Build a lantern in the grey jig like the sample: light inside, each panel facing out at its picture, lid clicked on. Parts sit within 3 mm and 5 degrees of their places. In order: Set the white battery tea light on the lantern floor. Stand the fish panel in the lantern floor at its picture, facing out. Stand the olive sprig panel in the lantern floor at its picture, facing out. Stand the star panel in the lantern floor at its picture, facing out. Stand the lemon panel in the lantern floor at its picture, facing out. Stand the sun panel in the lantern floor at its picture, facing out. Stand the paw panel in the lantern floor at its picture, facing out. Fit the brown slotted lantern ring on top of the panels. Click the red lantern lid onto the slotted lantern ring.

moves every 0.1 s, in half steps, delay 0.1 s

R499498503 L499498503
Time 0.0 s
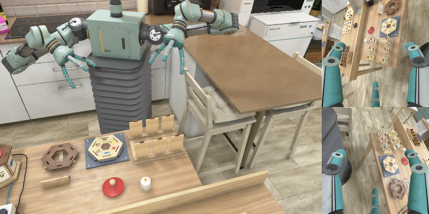C539 R415636481573564476468502405142t500418647i571541647m429541647e320642513 L507616470467571438423518562142t500582647i571459647m429459647e585596539

B500500503
B500499512
B501498525
B502498539
B502497550
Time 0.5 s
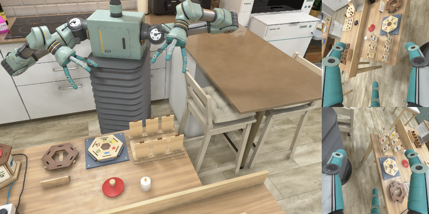C539 R419636480574564480472502404142t500418647i571541647m429541647e322642509 L512616473470571436420518558142t500582647i571459647m429459647e585596544

B502497559
B503496567
B503496574
B503495578
B503495580
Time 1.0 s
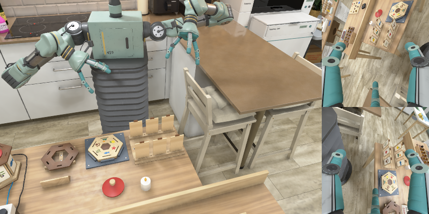C539 R439636475577564498496502400142t500418647i571541647m429541647e336642482 L530616490486571431409518538142t500582647i571459647m429459647e586596574

B504495579
B503496577
B503496572
B503496565
B502497556
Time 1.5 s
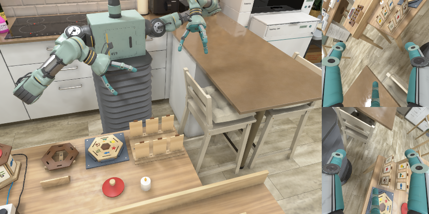C539 R463636476575564519523502403142t500418647i571541647m429541647e363642454 L547616515505571430402518511142t500582647i571459647m429459647e576597612

B501498546
B501498535
B501498522
B501499509
hold
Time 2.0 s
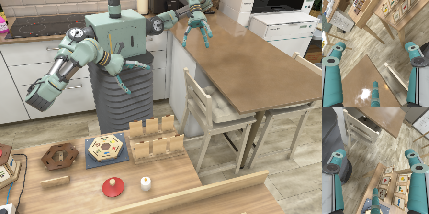C539 R474636479571564529536502407142t500418647i571541647m429541647e380642442 L552616529514571431402518498142t500582647i571459647m429459647e567597632

hold
hold
hold
R500506476500502500500t500504500i497498500m503498500
R506516445499506503500t500512500i490494500m510494500
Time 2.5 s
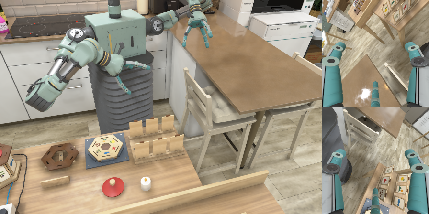C539 R474636478572564529536502407142t500419647i570540647m430540647e380642442 L552616529514571431402518498142t500582647i571459647m429459647e567596631

R512530404501516509500i490494500m510494500
R517538379500528514500t500510499i491495499m509495499
R518544364502540521500t500506500i491495500m509495500
R518548357501548523500t500505500i490495500m510495500
R520550356505552525500t500505500i490494500m510494500
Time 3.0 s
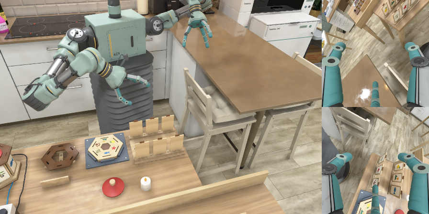C539 R477643457570569518520505402114t500434647i556532647m444532647e377641442 L552616528514571431402518498142t500582647i571459647m429459647e567596631

R520552356507554524500t500506500i490494500m510494500e532488490
R522554354510554525500t500508500i490494500m510494500e541490489
R522556354511554524500t500508500i490494500m510494500e553492488
R522558354513552523500t500509500i490494500m510494500e563492489
R521560357513552523500t500509500i490494500m510494500
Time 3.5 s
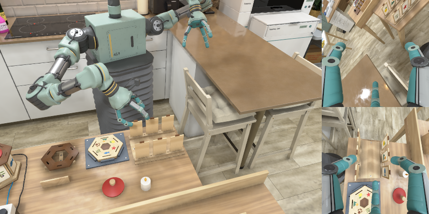C539 R481655426560580499482512402084t500444647i541523647m459523647e383638440 L552616529514571431402518498142t500582647i571459647m429459647e567596631

R521560360515552521500t500509500i495497500m504497500
R520560363515552519500t500510500i495497500m505497500
R518558371517548515500t500512500
R518556381515544511500t500503500i495497499m506497499
R517550394513536508500t500511497i483490494m517490494
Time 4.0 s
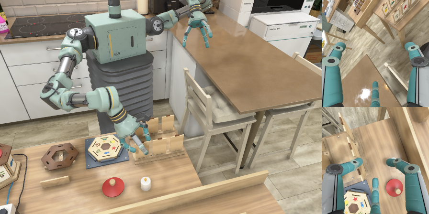C539 R485668397546588491448519417060t500460647i532518647m468518647e399636438 L552616528514571431402518498142t500582647i571459647m429459647e567597631

R514546408509526506500t500503499i497499499m503499499
R511542424505516504500t500511498i491495497m509495497
R508536444502510503500t500499502i509505503m491505503
R505524468t500498501
hold
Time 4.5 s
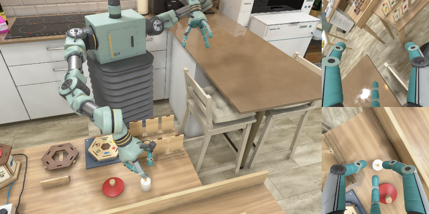C539 R488678380541591490435521427045t500467646i526515645m474515645e417631440 L552616528514571431402518498142t500582647i571459647m429459647e567597631

hold
Rm499501500
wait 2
R498498501
R498500501
R498514501
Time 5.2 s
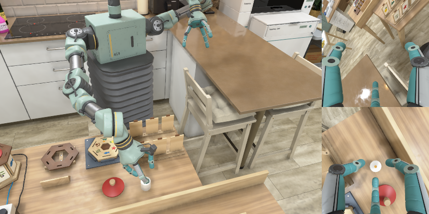C539 R489679379540591489434521427056t500464646i531518647m469518647e421630440 L552616529514571431402518498142t500582647i571459647m429459647e567597631

R498532501499500498500
R497552502
R497562502
R498558504
R498546504
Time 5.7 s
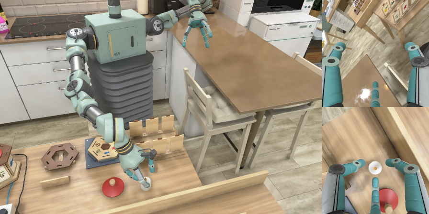C539 R489686378541591489435521427056t500464646i531518647m469518647e422634441 L552616529514571431402518498142t500582647i571459647m429459647e567597631

R498528504
hold
R497502502
hold
hold
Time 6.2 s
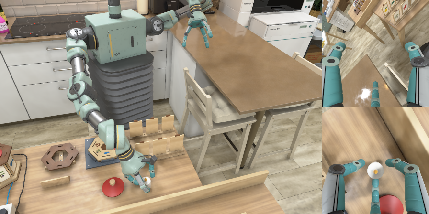C539 R489692378541591489435521427056t500464646i531518647m469518647e423637442 L552616529514571431402518498142t500582647i571459647m429459647e567597631

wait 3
R495494506
R493492507
R492494506
hold
hold
